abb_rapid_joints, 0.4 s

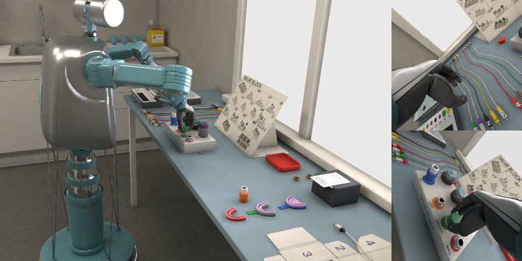R joints 105 49 -119 128 41 -50 70, 439 -136 87, -1 0 -100, 86 51 -1, 22, tips 14 28 124, 24 66 126, 6 65 125. L joints 44 71 -33 132 52 -80 51, 453 308 165, 0 0 -100, -100 0 0, 34, tips 15 -22 124, 24 -72 125, 6 -71 125. Torso joints 282. Base. Camera -140 -1689 716, 35 86 -36, 93 -36 3
T_ROB_R: MoveAbsJ [104.9,48.6,-119.2,128.4,40.8,-49.6,70.4], vmax, fine, tool0;
T_ROB_R: g_MoveTo 22.3;
T_ROB_R: Set_thumb [14.5,28.4,124.1];
T_ROB_R: Set_index [24.0,65.8,125.7];
T_ROB_R: Set_middle [6.0,65.5,125.0];
T_ROB_L: MoveAbsJ [43.6,70.8,-32.8,132.2,52.0,-79.7,51.3], vmax, fine, tool0;
T_ROB_L: g_MoveTo 34.0;
T_ROB_L: Set_thumb [14.6,-22.3,124.1];
T_ROB_L: Set_index [23.8,-71.6,125.0];
T_ROB_L: Set_middle [6.3,-71.0,124.8];
Set_torso [281.5];
Set_base [0.0,0.0,0.0];

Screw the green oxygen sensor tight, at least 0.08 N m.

T_ROB_R: MoveAbsJ [94.7,33.4,-107.9,127.4,42.6,-94.2,120.0], vmax, fine, tool0;
T_ROB_R: g_MoveTo 7.8;
T_ROB_R: Set_thumb [17.2,47.2,118.2];
T_ROB_R: Set_index [22.1,54.4,122.6];
T_ROB_R: Set_middle [5.8,57.4,122.1];
T_ROB_L: MoveAbsJ [43.4,70.6,-32.9,132.1,51.7,-79.6,51.3], vmax, fine, tool0;
T_ROB_L: g_MoveTo 34.1;
T_ROB_L: Set_thumb [14.7,-21.8,124.0];
T_ROB_L: Set_middle [5.9,-70.5,124.6];
Set_torso [282.7];
Set_base [0.1,0.0,0.0];
